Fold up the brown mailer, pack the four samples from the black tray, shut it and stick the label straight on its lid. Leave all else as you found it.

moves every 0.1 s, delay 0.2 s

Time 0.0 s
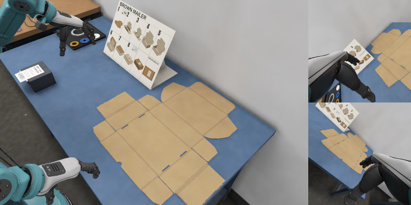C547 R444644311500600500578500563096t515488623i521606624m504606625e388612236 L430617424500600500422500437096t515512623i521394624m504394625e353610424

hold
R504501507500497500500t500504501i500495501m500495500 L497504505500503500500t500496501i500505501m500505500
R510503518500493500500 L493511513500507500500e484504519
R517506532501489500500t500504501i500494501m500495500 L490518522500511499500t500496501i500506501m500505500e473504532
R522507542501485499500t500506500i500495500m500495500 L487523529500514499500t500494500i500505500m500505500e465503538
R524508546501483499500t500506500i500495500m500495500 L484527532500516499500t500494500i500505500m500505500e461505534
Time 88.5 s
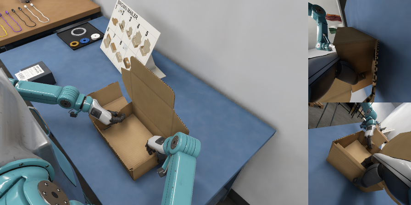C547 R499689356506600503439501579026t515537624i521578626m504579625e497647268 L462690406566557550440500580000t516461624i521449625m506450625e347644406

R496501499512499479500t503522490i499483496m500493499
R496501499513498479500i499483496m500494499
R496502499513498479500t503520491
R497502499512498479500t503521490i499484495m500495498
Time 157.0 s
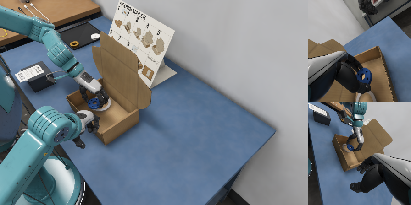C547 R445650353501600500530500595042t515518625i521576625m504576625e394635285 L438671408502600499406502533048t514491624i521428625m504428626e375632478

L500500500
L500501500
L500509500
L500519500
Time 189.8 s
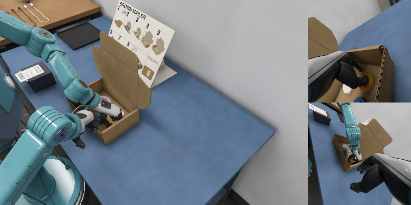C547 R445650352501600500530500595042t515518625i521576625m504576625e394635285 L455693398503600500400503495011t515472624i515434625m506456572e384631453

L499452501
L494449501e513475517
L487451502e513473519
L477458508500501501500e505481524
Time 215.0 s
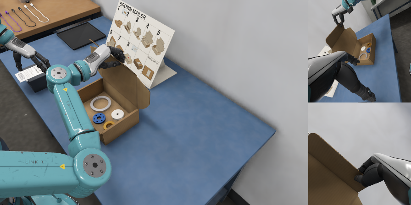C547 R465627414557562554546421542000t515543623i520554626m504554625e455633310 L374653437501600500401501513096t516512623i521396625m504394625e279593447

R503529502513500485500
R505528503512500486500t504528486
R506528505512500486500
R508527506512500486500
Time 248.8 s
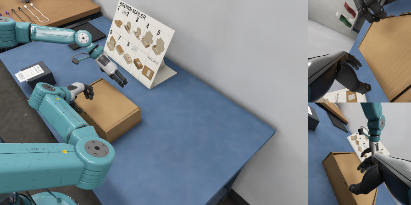C547 R430663399514598515534481592049t515513624i521577625m504578625e462622314 L453666445531593518431508572049t515486625i521421626m504422626e357607442

R523485469500495502500t500501500i500499500m500499500 L459473502494488501500t500498500
R525487468500495502500t500502500i500498500m500498500 L452483497492484501500t500492499i500508499m500504499
R525487468500495502500t500498500i500502500m500499500e511475452 L449488493491482501500t500499500i500501500m500501500e446475519
R524487468500494502500 L449488492490481502500t499500500
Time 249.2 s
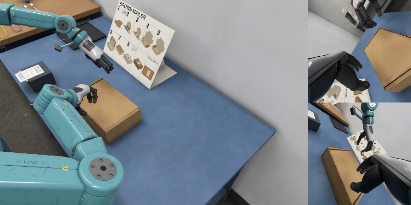C547 R439657388511598516529482594041t515518624i521574625m504576625e468615296 L437656446527595517420512559042t515482624i521425625m504424625e337597454

R525487468500494502500t500499500m500501500 L449488492490481502500t500502500
R525487469500495502500 L449489492490481502500
R524488470500495502500 L449489492490481501500
R522489471500495502500 L450489493490481501500
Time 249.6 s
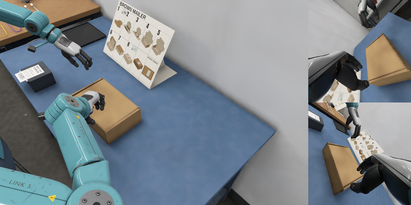C547 R449652374507598517522482596042t515518624i521576625m504576625e469604275 L416651443522597511407517533042t515482624i521424626m504425625e315589457

R521489473500496502500 L453490493491482502500
R519490476500496501500 L458490494492484502500
R516492480500497501500 L466493496493487502500
R512494485499498501500 L474495497495491501500
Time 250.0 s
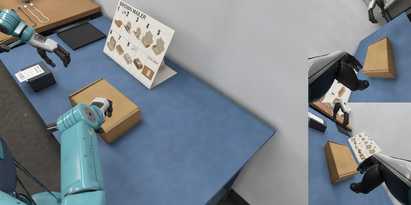C547 R458647363504598517516482597043t515518624i521576625m504576625e465596260 L396647440519598504402518506042t515482624i521424626m504425625e294590454

R507497492 L486497498497495501500
R502499498500499500500
hold
R500501500
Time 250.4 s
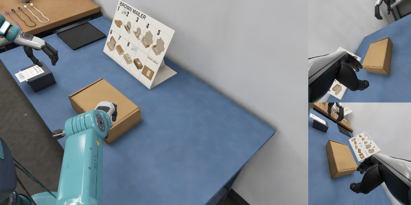C547 R461645359502598517513483598043t515518624i521576625m504576625e463593255 L388645439517598501402518496042t515482624i521424626m504425625e286589451

L500500500
B497501500
B487504500
L499500500 B474507500
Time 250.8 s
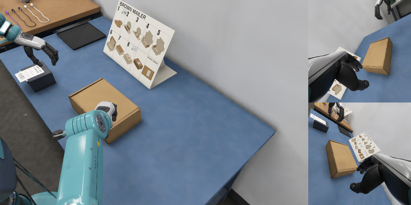C547 R461645359502598517513483598043t515518624i521576625m504576625e462593255 L388645439517599501402517497042t515482624i521424626m504425625e286589451

B461509500
B451511501
B444513501
B442514501
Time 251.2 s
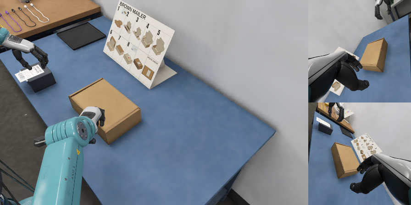C547 R447645351502598517513483598043t515518624i521576625m504576625e449593247 L374645431517599501402517497042t515482624i521424626m504425625e272589443

B443514501
B447512501
B455510500
B466508500
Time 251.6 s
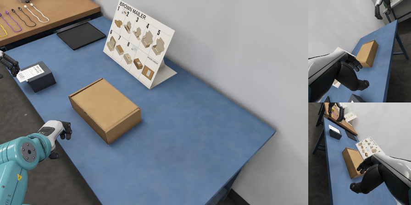C547 R421645337503598517513482598043t515518624i521576625m504576625e426593235 L349645417517598501402517496042t515482624i521424626m504425625e249589430

B479506500
B491502500
hold
hold
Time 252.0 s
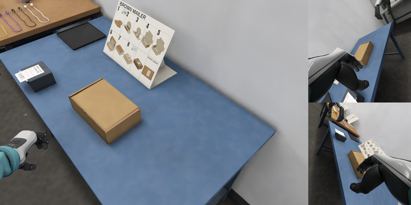C547 R414645333503598517513482598043t515518624i521576625m504576625e417593230 L341645413518598501402518496042t515482624i521424626m504425625e239589425

hold
hold
hold
hold
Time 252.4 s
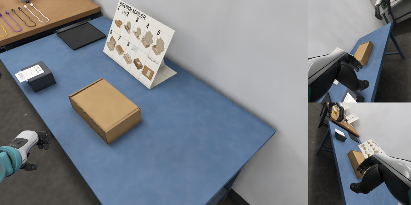C547 R415645333502598517513483598043t515518624i521576625m504576625e417593230 L342645413517598501402517496042t515482624i521424626m504425625e240589425

L495504507501495497500t500497500i500503500m500503500
L489509515503490493500t500495500i500506500m500505500
L483514521504486490500t500495500m500505500
L481516525505483488500t500496500i500506500m500505500
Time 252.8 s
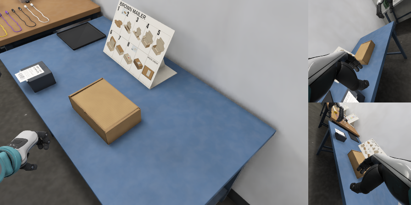C547 R415645333502598517513483598043t515518624i521576625m504576625e417593230 L340647416522598504403522490037t515479624i521427626m504427625e236590423

L480517526505482488500t500496500m500504500
L480517526505482488500t500496500m500503500
L479518527505482487500t500496499i500504499m500502499
L480518527505482487500t500499500i500501500m500501500
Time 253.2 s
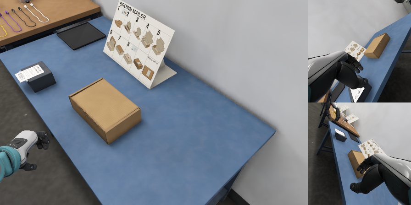C547 R415645333502598517513483598043t515518624i521576625m504576625e417593230 L331655429536591520415541466025t515474624i521433626m504433625e227592418

L482516525505483487500
L484514523505485488500
L487511518504487490500
L490509514503490493500
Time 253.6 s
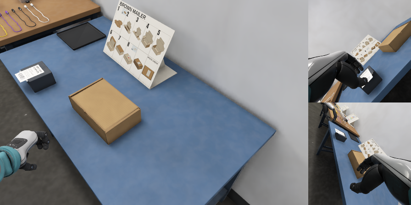C547 R415645333502598517513483598043t515518624i521576625m504576625e417593230 L325661438545583533432556453024t515473624i521434626m504434625e226595417

L495505508502494496500
hold
L500500500
hold
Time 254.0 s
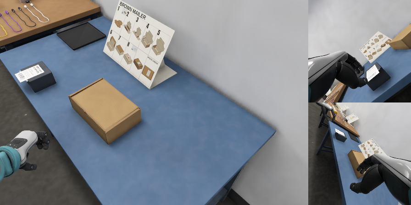C547 R415645333502598517513483598043t515518624i521576625m504576625e417593230 L322663442547579540440562448024t515473624i521434626m504434625e227597417

hold
L503506503502500498500
L506512507504500496500
L509519509506500493500
L511522510507500492500
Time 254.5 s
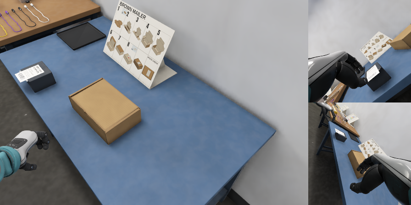C547 R415645333502598517513483598043t515518624i521576625m504576625e417593230 L323665444549576542442565450024t515473624i521434626m504434625e229599418

L512524510508500491500
L512523511508500491500
L514521512507500492500
L516518513505500494500
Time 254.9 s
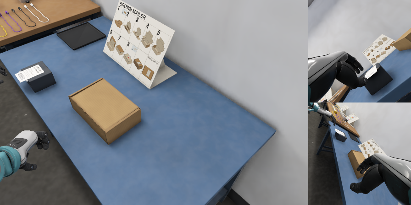C547 R415645333502598517513483598043t515518624i521576625m504576625e417593230 L329674448558564550451577458024t515473624i521434626m504434625e239611420

L517513514503500496500
L516507514502500498500
L514503512
L511502509
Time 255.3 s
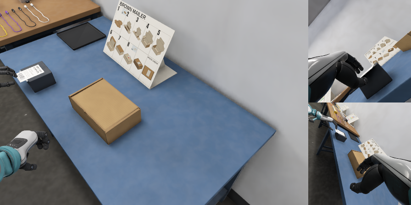C547 R415645333502598517513483598043t515518624i521576625m504576625e417593230 L336680454562557553456582463024t515473624i521434626m504434625e247619420

L506501505
hold
hold
hold
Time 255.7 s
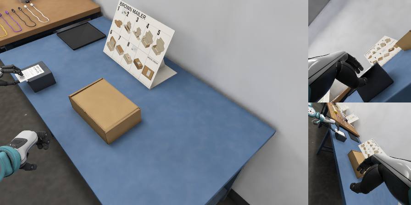C547 R415645333502598517513483598043t515518624i521576625m504576625e417593230 L339680457562557553456582463024t515473624i521434626m504434625e250620420

Lt500495500i500506500m500505500
hold
Li500506500m500505500
Lt500496500i500506500m500506500
Lt500496500i500506500m500505500
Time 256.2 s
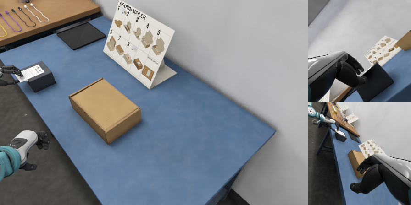C547 R415645333502598517513483598043t515518624i521576625m504576625e417593230 L339680457562557553456582463015t516469624i521440626m504438625e250620420

Lt500496500i500507500m500506500
Lt499496500i500506500m500506500
Lt499496500i500503499m500506500
Lt500495500i500501499m500501499
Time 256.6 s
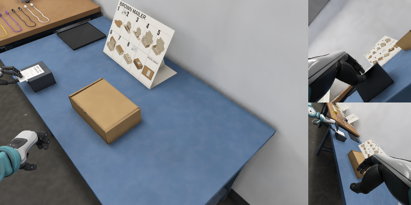C547 R415645333502598517513483598043t515518624i521576625m504576625e417593230 L339680456562557553456582463004t516465625i521446627m504445626e250620420

Lt500496499i500505499m500502499
Lt501492497i500506498m500503498
Lt501492497i500507498
L500500500
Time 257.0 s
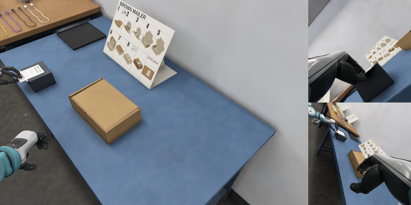C547 R415645333502598517513483598043t515518624i521576625m504576625e417593230 L339680456562557553456582463003t515465625i521448626m504446626e250620420

L499498499m500503499
L498493498t500492498i499508497m500504499
L496488497
L494482495
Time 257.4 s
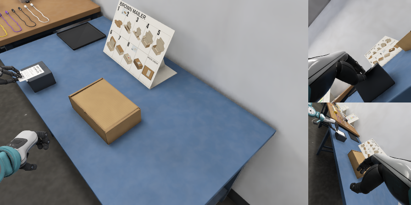C547 R415645333502598517513483598043t515518624i521576625m504576625e417593230 L338678456562557553456582463000t516462624i522449626m504448625e249619421

L492475493
L492470494
L492467493e482477501
L491465492e481476500
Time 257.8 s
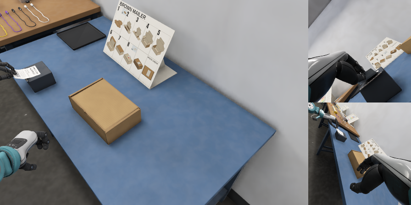C547 R415645333502598517513483598043t515518624i521576625m504576625e417593230 L335669454562558553456582463000t515462624i522451625m504449625e242613421

L489465490e479477497
L488467490
L487470490
L488475490
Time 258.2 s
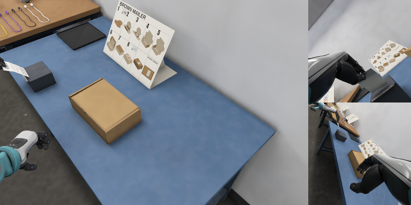C547 R415645333502598517513483598043t515518624i521576625m504576625e417593230 L330653450562558553456582463000t515462624i522451625m504449625e233603420

L490481491
L494487494
hold
hold
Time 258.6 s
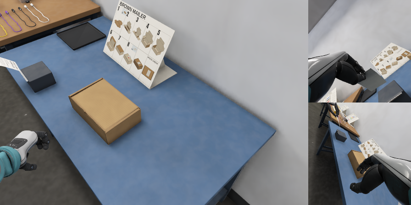C547 R415645333502598517513483598043t515518624i521576625m504576625e417593230 L327646446562558553456582463000t515462624i522451625m504449625e227597417

hold
hold
B501500500
Lt502493498 B508498500
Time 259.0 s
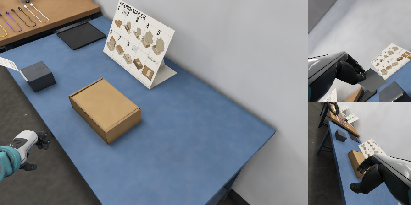C547 R415645333502598517513483598043t515518624i521576625m504576625e417593230 L327646446562557553456582463000t515462624i522451625m504449625e227597417

B520496500
L502501501 B534493501
B546491501
B554489501
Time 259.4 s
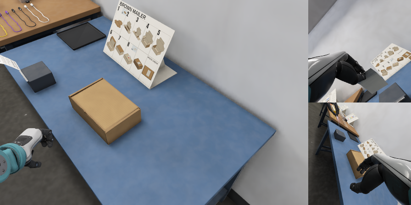C547 R423645339503598517513482598043t515518624i521576625m504576625e424593234 L335645452562557553456582463000t515462624i522451625m504449625e234597421

B558489500
B558489500
B553489501
B545491501
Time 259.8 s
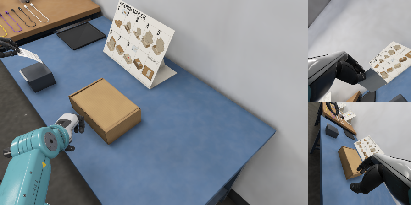C547 R443645351502598517513483598043t515518624i521576625m504576625e446593248 L355646464562558553456582463000t515462624i522451625m504449625e255597435

B535493501
B522496500
hold
hold
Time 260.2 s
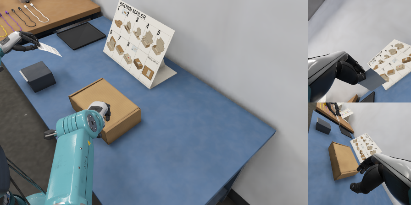C547 R457646361502599517512483598043t515518624i521576625m504576625e460593257 L369646473562558553456582462000t515462624i522451625m504449625e269597443

hold
hold
hold
hold
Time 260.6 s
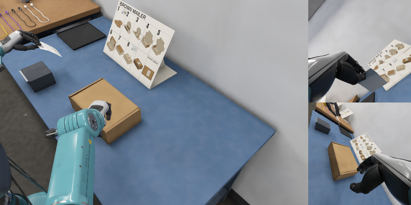C547 R457645360502598517512483598043t515518624i521576625m504576625e460593256 L368646473562557553456582463000t515462624i522451625m504449625e269597443

hold
R502502507500496499500t500503500i500497500m500497500 L510501491
R504506515499492498500i500498500m500499500 L522503481
R506508520498490497500t500511498i500493499m500497499 L534504472500499500500
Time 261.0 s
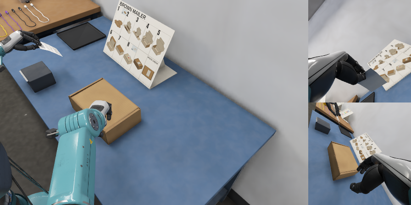C547 R457646361503598517510482598042t515518624i521575625m504575625e460593257 L370646472562557553456582463000t515462624i522451625m504449625e270598444

R506508522498488496500t500501500i500499500m500499500 L540504466
R507509525499487496500t500507499i500495499m500497500 L542504463500499500500
R508510528499486495500t500496501i500502501m500499501 L543504463500499500500e547534507
R508511529498485495500 L543505463e552533503
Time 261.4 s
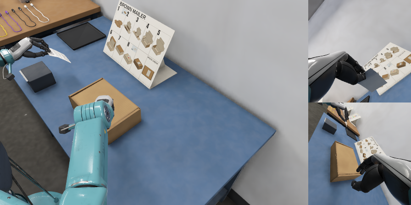C547 R460649370505599515493485599032t515524624i521571625m504573625e465596268 L385647458562557554457582462000t515462624i522451625m504449625e283610448

R508511529498484495500m500501500 L543505463500499500500e553532498
R508511529499484495500i500501500 L543505463e553532492
R508510529499485495500 L543504463500499500500e554530487
R508510528498485495500 L543504463e553527483
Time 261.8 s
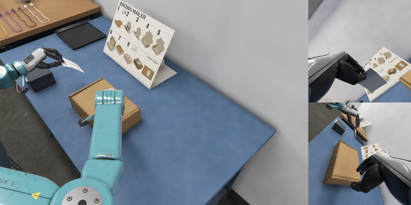C547 R463654383508599514470489595036t515521624i521572626m504573625e468599283 L403649443561557555458582461000t515462624i522451625m504449625e305624447

R508510528498485495500 L543504463500499500500e552523479
R507510527499486495500 L542505463e551520475
R506509524499487495500 L542504463500499500500e549516472
R506508521499488496500 L539504466t502493497i499504498m501503498e544512471
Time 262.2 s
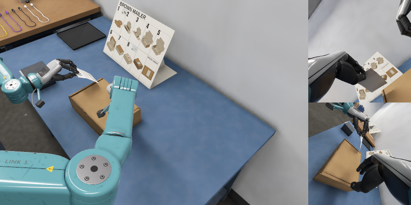C547 R467659396512598514448494585036t515521624i521573625m504573625e468602298 L424652426560557557459582461000t515462624i522451625m504449625e328634439

R505506519499490497500 L536503469e538508472
R505506516499492497500 L529503475e530506476
R504505513499493497500 L521502482500500500500e521503481
R502503508 L511501490m500501499
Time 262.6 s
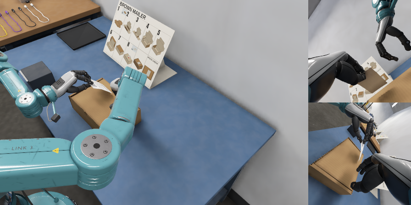C547 R469661403514598514436498577036t515521624i521573625m504573625e466604310 L438653414559557557459582461000t516462623i521451625m505449625e344638427

hold
L500500499499500500500
hold
hold
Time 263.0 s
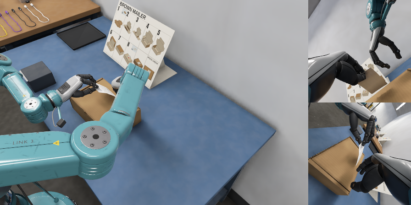C547 R469662405515598514434499575036t515521624i521573625m504573625e465605313 L439653412559557557459582460000t516462623i521451625m505449624e347638424

hold
L501505500
L502510500500501500500
L501516500
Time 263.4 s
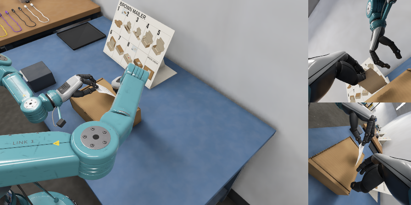C547 R469662404515598514434499575036t515521624i521573625m504573625e465605313 L440654412559557557459582460000t516461623i521451625m505449624e347639424

L499519500
L497521498
L496520496
L494520494499500502500e498505495
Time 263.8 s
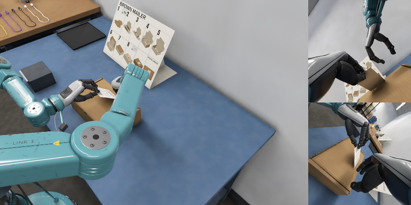C547 R469662404515598514434499575036t515521624i521573625m504573625e465605313 L440661412559557557459582460000t516461623i521450625m505449624e346641422

L493518494498500503500e498504496
L494517494497500503500e497505496
L494516494496500503500e497505496
L496513495497500503500
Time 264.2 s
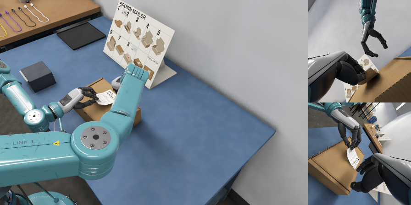C547 R469662404515598514434499575036t515521624i521573625m504573625e465605313 L437669409557561555456580458000t516461623i521450625m505449624e344643419

L497509497498500502500
L498505499
L499502500
hold
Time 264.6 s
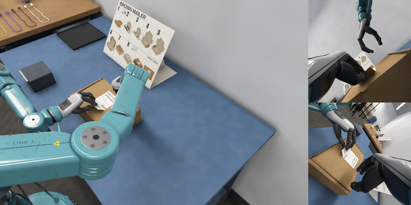C547 R469662404515598514434499575036t515521624i521573625m504573625e465605313 L435673408556564553454577456000t516461623i521450625m505449624e343644418

hold
R493503506
R486505514 L500499500
R479508521
